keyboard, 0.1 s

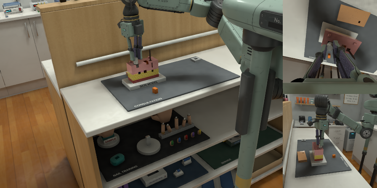R -57 375 1101, 0 100 -1, 74 0 68, 18. Base. Camera 525, -4 45 89, 100 8 0

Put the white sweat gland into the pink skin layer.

> f2 x6
